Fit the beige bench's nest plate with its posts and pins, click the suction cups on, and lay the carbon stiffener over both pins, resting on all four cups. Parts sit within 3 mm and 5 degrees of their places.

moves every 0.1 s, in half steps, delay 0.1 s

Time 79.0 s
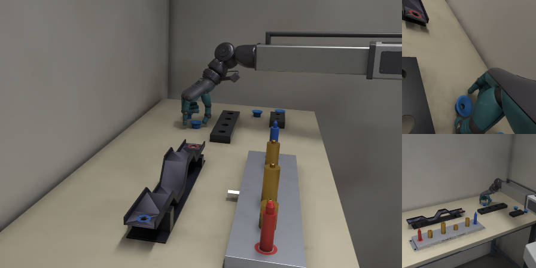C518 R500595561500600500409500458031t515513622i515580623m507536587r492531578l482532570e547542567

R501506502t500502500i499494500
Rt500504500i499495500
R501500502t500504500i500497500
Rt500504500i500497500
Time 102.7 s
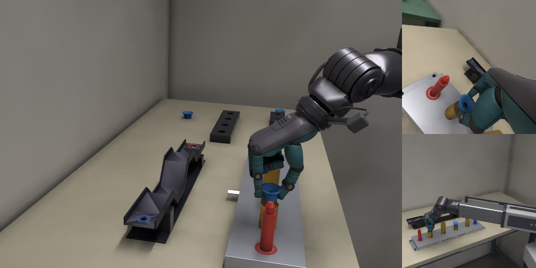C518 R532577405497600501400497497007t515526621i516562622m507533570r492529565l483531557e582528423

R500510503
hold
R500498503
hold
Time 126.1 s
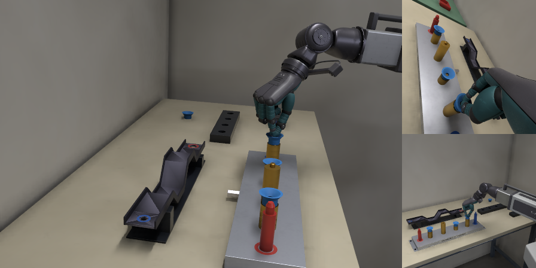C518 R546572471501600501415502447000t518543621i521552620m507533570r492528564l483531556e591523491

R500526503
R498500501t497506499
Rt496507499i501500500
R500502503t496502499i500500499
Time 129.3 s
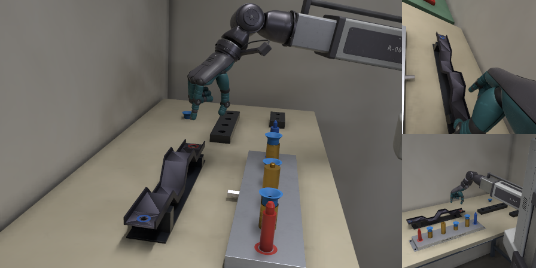C518 R508564477503600502415503447037t515509622i515586623m507536587r492532578l482532570e553516497

hold
hold
R499500506
R497500528
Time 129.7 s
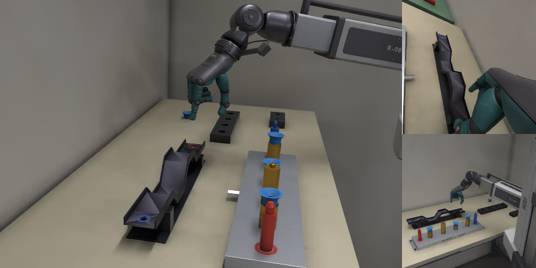C518 R508564477503600502415503447037t515509622i515586623m507536587r492532578l482532570e553516497

R492500557
R488500584
R486504601
R485510609
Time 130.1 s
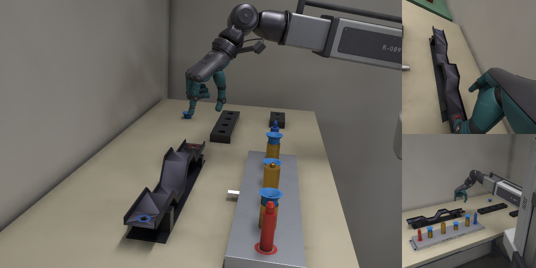C518 R506564489503600501415503447037t515509622i515586623m507536587r492532578l482532570e552516505

R487516611
R487522611501500502500
R487526608
R486530607
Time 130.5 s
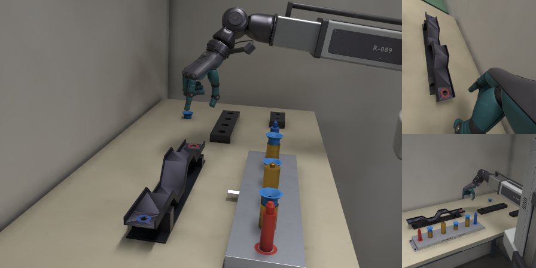C518 R503568512502600501415502447037t515509622i515586623m507536587r492532578l482532570e549518523

R486532607500500500500
R486534607
R487534605
R487534605501500502500
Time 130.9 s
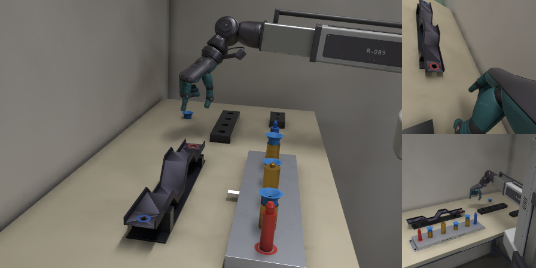C518 R500575533502600501415502447037t515509622i515586623m507536587r492532578l482532570e545524542

R487532605
R487530608
R487528608500502500500
R488522610
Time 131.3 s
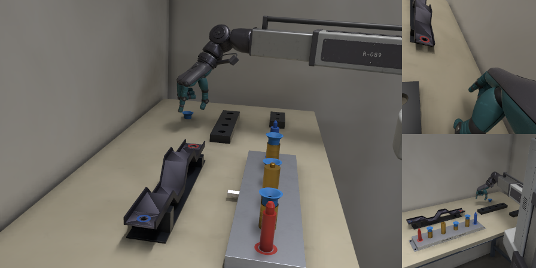C518 R497581555501600500416501446037t515509622i515586623m507536587r492532578l482532570e542530561

R488518610
R487512608500500503500
R487508605
R489512586
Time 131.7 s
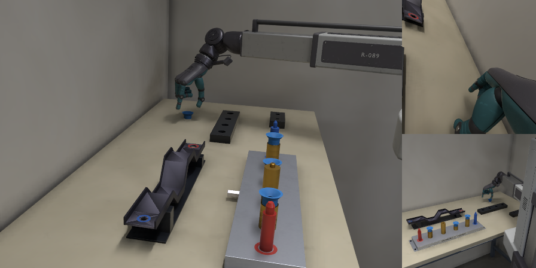C518 R495585577500600499415500447037t515509622i515586623m507536587r492532578l482532570e538533580

R492518560
R497514531
R499506511
hold
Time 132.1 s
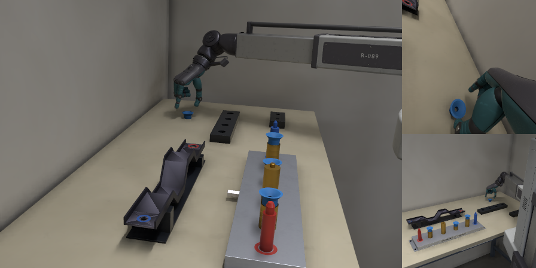C518 R493588588500600500415500447037t515509622i515586623m507536587r492532578l482532570e536536592

R501500502
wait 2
R500516500t500502500i500496500
R500530500t500504500i500494500
R500536500
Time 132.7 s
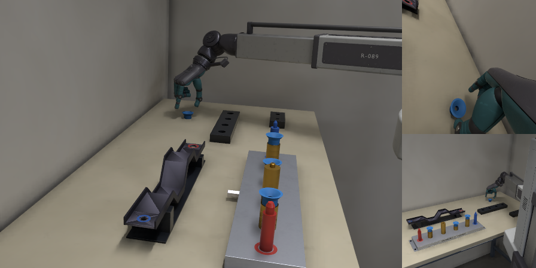C518 R493589588500600500415500447037t515509622i515585623m507536587r492532578l482532570e536537592

R501530502i500494500
R501522502i500493500
R501514502t500501500
R498508501t500503500i500495500
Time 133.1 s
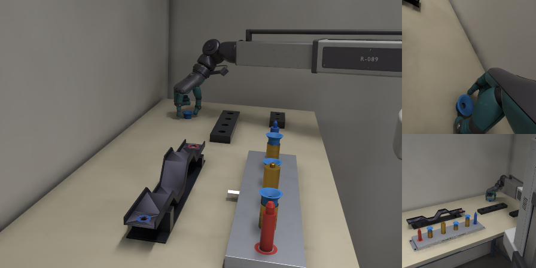C518 R493595588500600500415500447029t515513622i515577623m507536587r492532578l482532570e536543592

Rt500504500i500497500
Rt500504500i500497500
R501498502t500504500i500497500
Rt500504500
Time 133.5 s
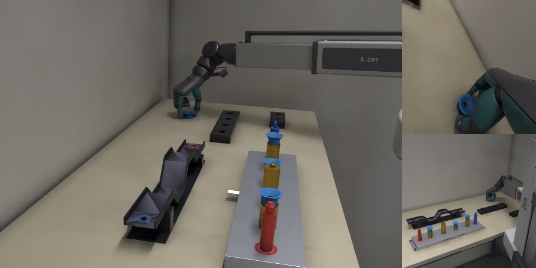C518 R493596588500600500415500447023t515517622i515572623m507536587r492532578l482532570e536544592

Rt500504500i500497500
Rt500504500i500497500
Rt500504500i500497500
Rt500504500i500497500
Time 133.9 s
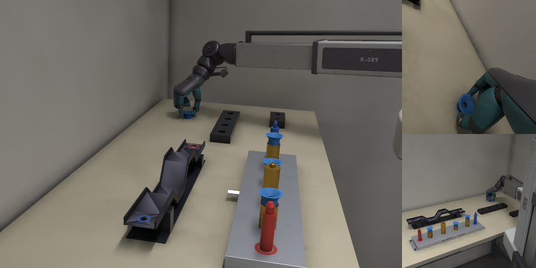C518 R493596588500600500415500447016t515521622i515568623m507536587r492532578l482532570e536543592

Rt500505500i500498500
Rt500506499i501494499m500499499r500499499l501500500
Rt501513496i502486497m500498496r500499496l501499496
Rt502518494i503480495l502499496
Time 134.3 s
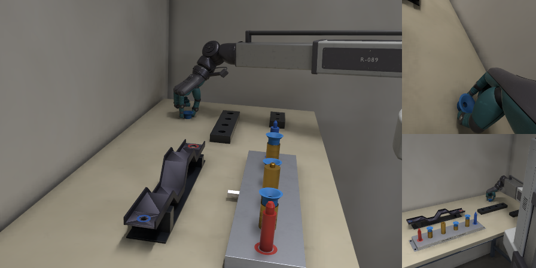C518 R493596588500600500415500447012t515524622i515566623m507536586r492531578l482532570e536543592

Rt502518494m500498496r500499496l502499496
R500496500t502518495m500498496r500499496l502500496
R502480496m500498496r500499496l501499496
R504464486m500499496r500499496l501499496
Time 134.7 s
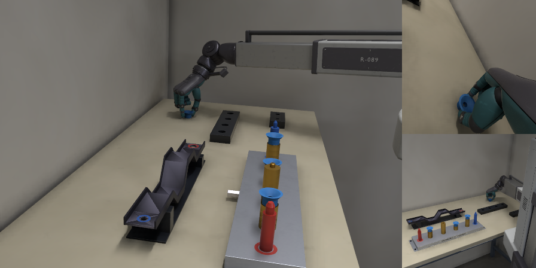C518 R493596588500600500415500447007t515526621i516562622m507533581r492530573l483531564e536543592

R509466457t501518494i502486496m500499496r500499496l501499496
R514478425m500499496r500499496
R518486401m500499496r500499496l500500498
R519490392m500499496r500499496l500500498
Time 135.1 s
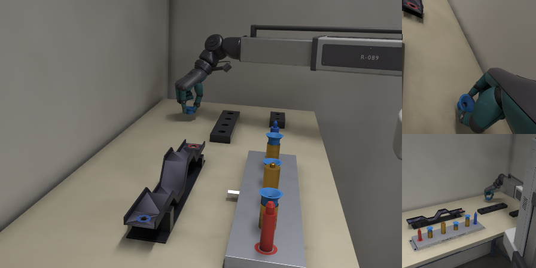C518 R495590577500600500415500447005t515527621i516562622m507532576r492529569l484530560e538538584

R520492391
R522490390t502517495m500500497r500500496l500501499
R523486392
R523482392
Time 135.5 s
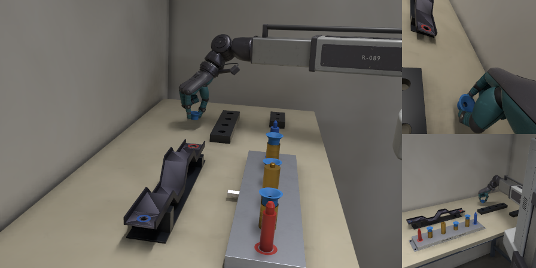C518 R500587553500600501415500447005t515527621i516562622m507532573r492528566l483530557e544536564

R524480393m500501498r500501498l501500500
R524478393
R526476395
R527476396
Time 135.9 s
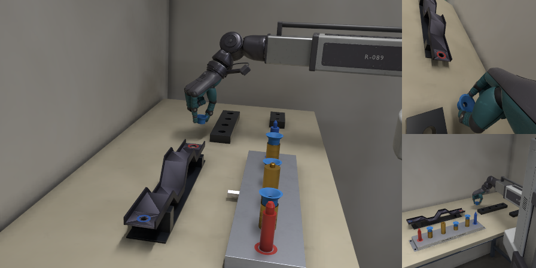C518 R505583531500600501415500447006t515527621i516562622m507533571r492529564l483531556e550533544

R527474396
R528474395
R528472395
R530472397
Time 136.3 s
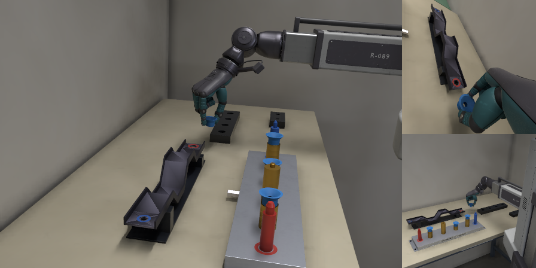C518 R511578508500600501415500447006t515527621i516562622m507533570r492529564l483531556e556528525

R528472398
R531472398
R531474398
R532476397
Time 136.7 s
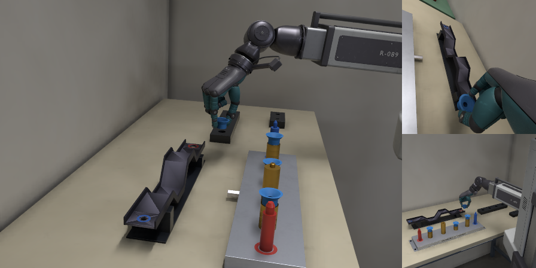C518 R517572486500600501415500447006t515527621i516562622m507533570r492529564l483531556e563524507

R532476397
R532478397
R532480397
R532482397
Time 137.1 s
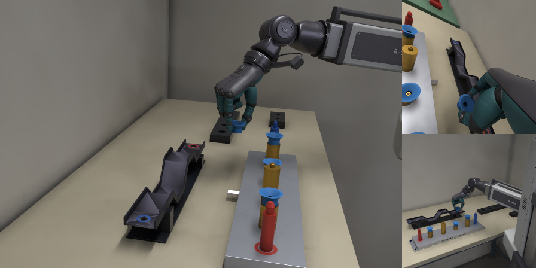C518 R524567464500600501415500447006t515527621i516562622m507533570r492529564l483531556e569520489

R535486397
R535488397
R535492397
R533498401
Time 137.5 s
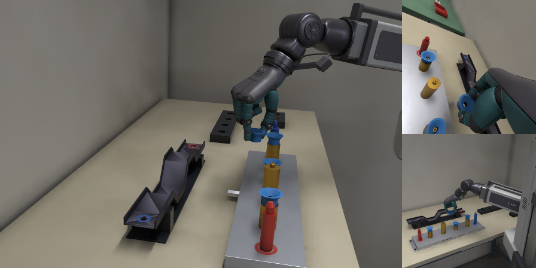C518 R531565442500600501415500447006t515527621i516562622m507533570r492529564l483531556e575518472

R528510421
R522518444t503517494r499500498
R511514473
hold
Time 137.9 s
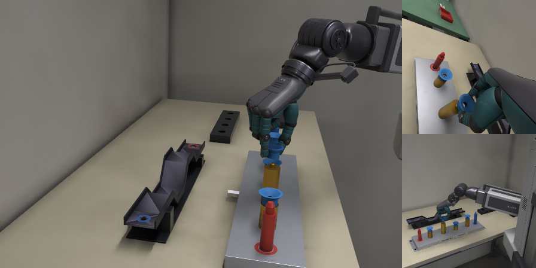C518 R537567426500600501415500447006t516526621i516562622m507533570r492529564l483531556e579519458

hold
R500498503497500500500
R500500503
hold
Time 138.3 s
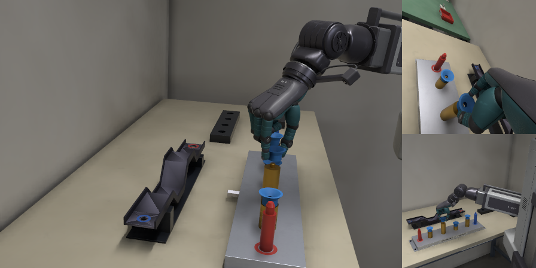C518 R537567426500600500415500447008t516525621i516563622m507533570r492529564l483531556e580519457

hold
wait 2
R498502504500500503500
R498506504499500506500
R500508503
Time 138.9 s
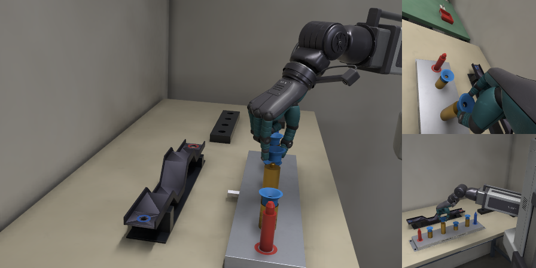C518 R537568426499600500415499447008t516525621i516563622m507533570r492529564l483531556e580520457

R500508503
R500510503
R500510503
R500510503
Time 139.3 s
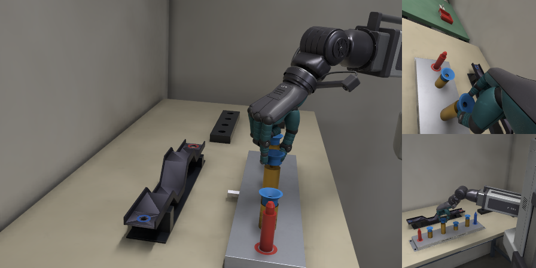C518 R536570426497600500415498447008t516525621i516564622m507533570r492529564l483531556e581522458

R500506503
hold
R500500503
Rt501519494l500500501
hold
Rt497489500i500504500
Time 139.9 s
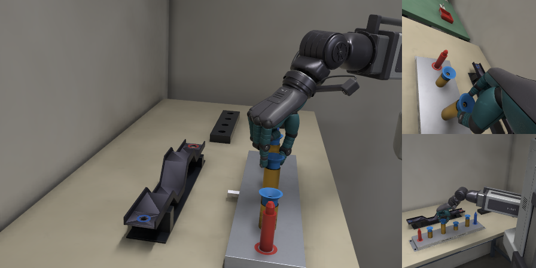C518 R536571426497600500415498447008t516525621i516564622m507533570r492529564l483531556e581523458

hold
hold
Rt498492500i499503500
Ri501504500
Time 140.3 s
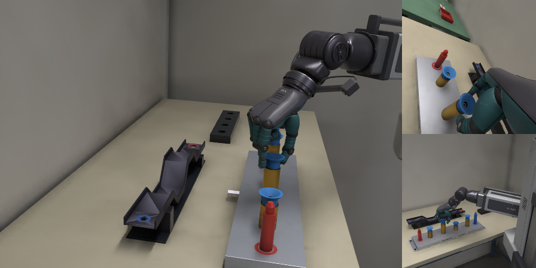C518 R536571426497600500415498447020t514515621i516567622m507533570r492529564l483531556e581523458

Ri502504500
Ri502505500
Ri502505501
Ri502504501
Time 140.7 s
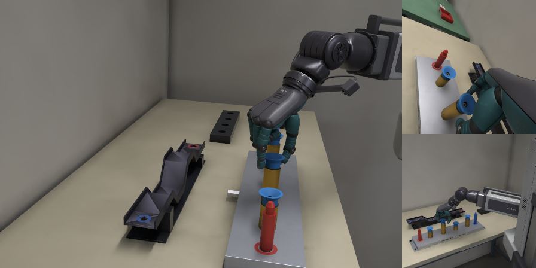C518 R536571426497600500415498447026t512511621i517572622m507533570r492529564l483531556e581523458

Ri503502500
hold
Ri502500500
hold
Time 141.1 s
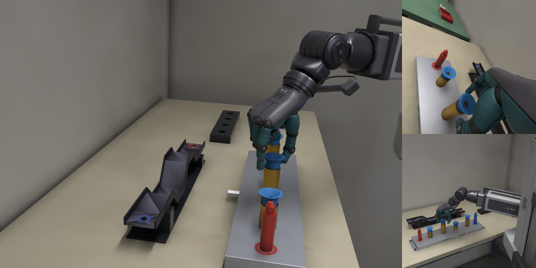C518 R536571426497600500415498447028t512511621i521575623m507533570r492529564l483531556e581523458

R500490503
R500472503
R501466504500500497500
R502474509502500490500
R502486509502500490500
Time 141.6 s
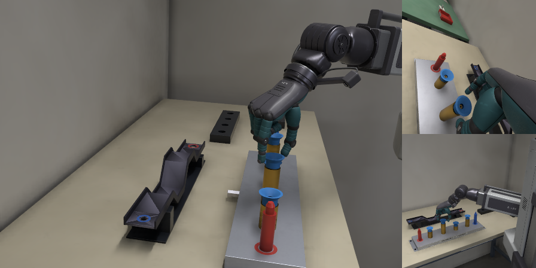C518 R537567426498600500415498447028t512511621i521575623m507533570r492529564l483531556e581520458

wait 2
R500498503
hold
Rt501513500i500492500
Rt504530499i501492500
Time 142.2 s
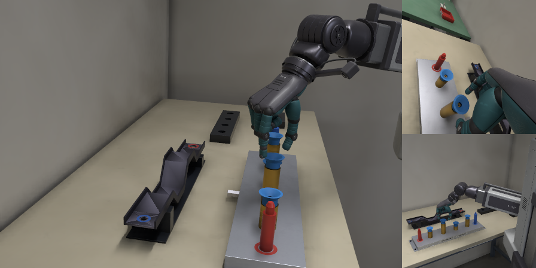C518 R537565427502600501415502447028t512511621i521575623m507533570r492529564l483531556e579517458

Rt504531498i501492500
Rt503521498i500491499
Rt501509499i499490498
Ri499489498
